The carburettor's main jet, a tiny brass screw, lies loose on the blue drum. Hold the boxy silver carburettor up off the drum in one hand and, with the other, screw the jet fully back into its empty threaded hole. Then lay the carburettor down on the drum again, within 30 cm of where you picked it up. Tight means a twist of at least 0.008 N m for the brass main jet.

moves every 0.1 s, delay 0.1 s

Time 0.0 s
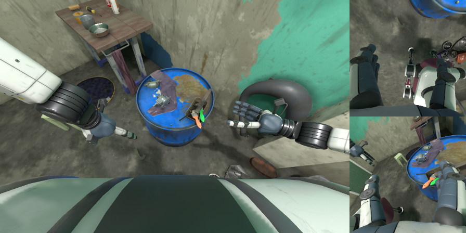C562 R556609308416526547554543572126t500425645i523574647m500574647r477574647e640538235 L436615287500600500600500499126t500576645i523426647m500426647r477426647e409482285

hold
R500505500499500500500e500505500 L500504499499500500500
R500514499e501516498 L500514499498500500500e504513511
R500523499498500500500e502525497 L500529497495500500500e504527521
R500525500e502530494 L500538494493500500500e502538528
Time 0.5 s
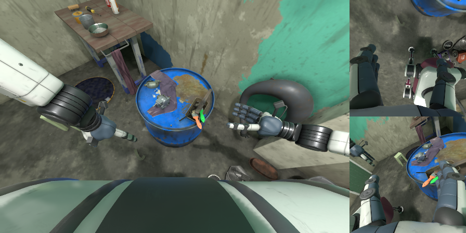C562 R557610304416527546554545571126t500425645i523574647m500574647r477574647e641539231 L436618282500600496600500499126t500576645i523426647m500426647r477426647e410484287

R499520502501500500500e502531490 L500537492493500500500e500539527
R500511501e501528486 L500527493494500500500e500530519
R500502501502500500500e500516489 L500513496e500515509
R500498501
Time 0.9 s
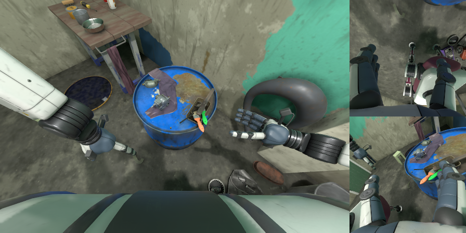C562 R556607297416527547554544572126t500425645i523574647m500574647r477574647e641541219 L436620272500599487600500499126t500576645i523426647m500426647r477426647e410487287

hold
hold
hold
L500501500
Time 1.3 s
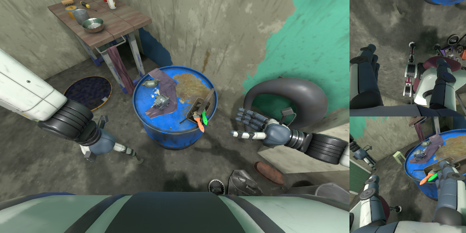C562 R556606297416527547554543572126t500425645i523574647m500574647r477574647e641541219 L436620272500599488600500499126t500576645i523426647m500426647r477426647e410488288

Li500497499r500497499
Li500488494r500488494
Li500486493r500486493
Li500481489r500481489
Li500486491r500486491
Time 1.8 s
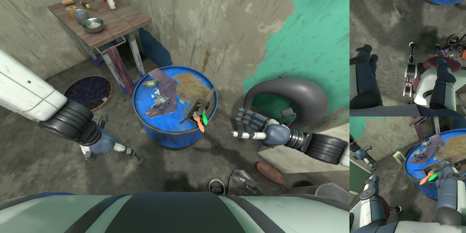C562 R556606297416527547554543572126t500425645i523574647m500574647r477574647e641541219 L436620272500599488600500499126t500576645i523414641m500426647r477414641e410488288

Li500487491r500487491
Li500491493r500491493
hold
hold
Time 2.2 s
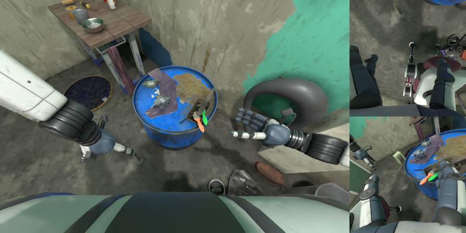C562 R556606297416527547554543572126t500425645i523574647m500574647r477574647e641541219 L436620272500599488600500499126t500576645i523398630m500426647r477398630e410488288

hold
hold
Re501498503
hold
hold
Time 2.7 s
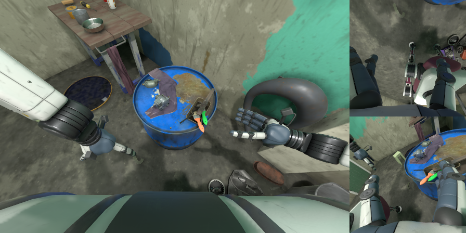C562 R556607297416527547554543572126t500425645i523574647m500574647r477574647e641540220 L436621272500599488600500499126t500576645i523397629m500426647r477397629e410488288

Re501498503
hold
hold
hold
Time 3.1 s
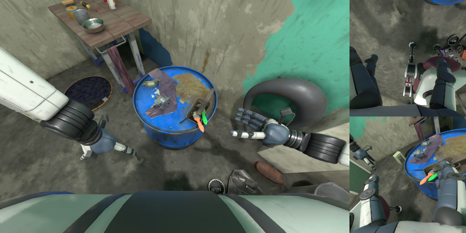C562 R556607298416527547554543572126t500425645i523574647m500574647r477574647e641540221 L436621272500599488600500499126t500576645i523397629m500426647r477397629e410488288

Re501502498
Re501501498
Re501500499
Re501499500
Re501499501
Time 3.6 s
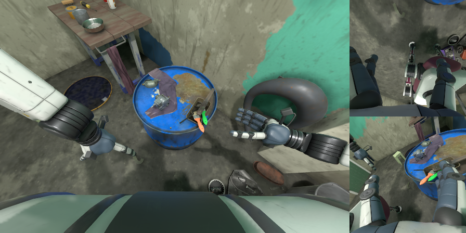C562 R556607297416527547554543572126t500425645i523574647m500574647r477574647e641540220 L436621272500599488600500499126t500576645i523397629m500426647r477397629e410488288

Re501499501
Re501500500
Re501500500
Re501499500
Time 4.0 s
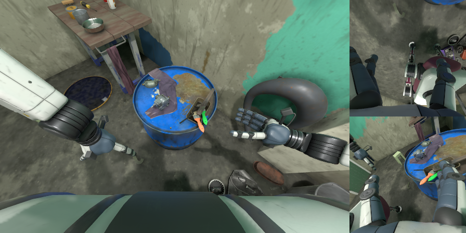C562 R556607297416527547554543572126t500425645i523574647m500574647r477574647e641540220 L436621272500599488600500499126t500576645i523397629m500426647r477397629e410488288

Re501499501
Re501499501
Re501500500
Re501500500
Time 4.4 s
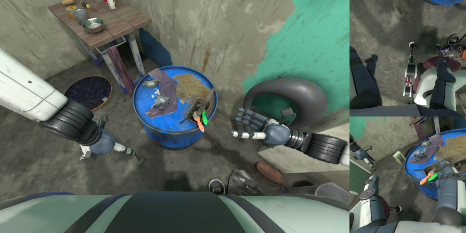C562 R556607297416527547554543572126t500425645i523574647m500574647r477574647e641540221 L436621272500599488600500499126t500576645i523397629m500426647r477397629e410488288

Rt500501500i500499500m500499500r500499500e501499500 Lt500499500m500501500
R498500502499502500500t500509500i500491500m500491500r500491500e501499502 L506502505502501500500t500491500m500509500
R495501506497505499500t500507502i500498501m500498501r500498501e500500504 L515506512505504500500t500488500m500512500
R491502511493508498500t500513504i500494502m500494502r500494502e500501507 L525511519508506499500t500489500m500511500
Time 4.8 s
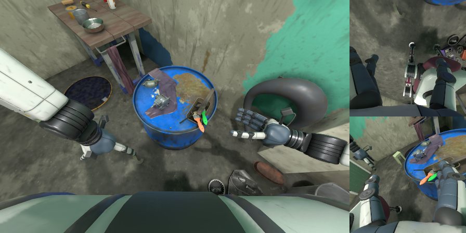C562 R556607298417527548555544571121t500430646i523568647m500568647r477568647e641540222 L438621274500599490600500498121t500570646i523397629m500432647r477397629e410490290

R487503514490510497500t500502499i500497499m500497499r500497499e499503510 L533515525510508499500t500492499m500511499
R485502517490512496500t500500498i500498499m500498499r500498499e498504513 L536516528512509499500t500493500m500511500
R484503516489512496500t500498497i500499498m500499498r500499498 L537516529512509499500t500494500m500511500
R484504514488511496500t500500498i500498499m500498499r500498499e497513513 L538516529513509498500t500493499m500512500
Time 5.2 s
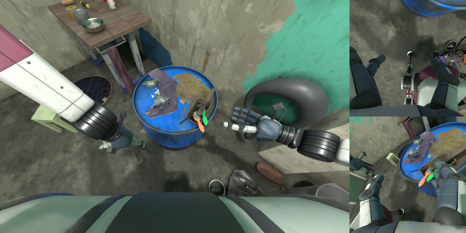C562 R550607304426538556567550555114t500434646i523566647m500566647r477566647e641540227 L451627284500600504599500486096t500560645i523397629m500446647r477397629e416501296

R484504517487514496500t500505502i500497501m500497501r500497501e495505528 L539517530513509498500t500493499m500512500
R479507520484517495500t500519503i500490502m500490502r500490502e490557500 L540518531513510498500t500492500m500512500
R475512524479519493500t500502500i500498500m500498500r500498500e481473580 L540518531514510498500t500492500m500512500
R473517524474521490500t500507500i500496500m500496500r500496500 L540519531513509499500t500491500m500512500
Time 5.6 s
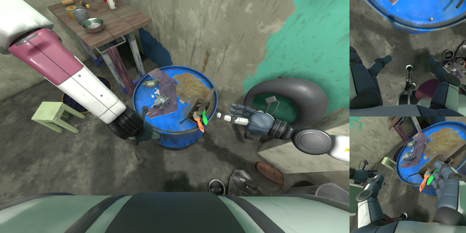C562 R546606310432540562572554544099t500443647i523560648m500560648r477560648e639543235 L468635298504597522596502472074t500552645i523397629m500460647r477397629e427513303

R480519526473522485500t500492498i500504499m500504499r500504499e443417628 L538522531512508499500t500491500m500512500
R493520525475523482500 L535525529509507499500t500491500m500512500
R500513527480522483500 L530528525505504499500t500491500m500512500
R497505528485520488500e349392584 L524526520502502499500t500489500m500505500
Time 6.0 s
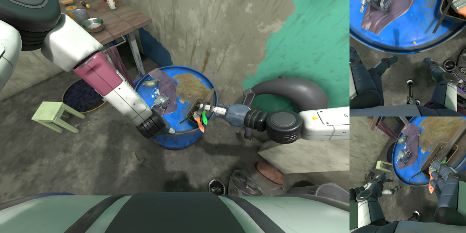C562 R535612318450563559582556511106t500438646i523562647m500562647r477562647e614513278 L484644310508593536593506463050t500543645i523397629m500475647r477397629e440525305

R489502527486518492500e332414553 L517520514t500488500m500505500
R483502525486517494500e334440523 L510512508t500488500
R480503523486517495500e358467501 L504506503t500488500
R480504520487516495500e398485488 Lt500497499m500504499
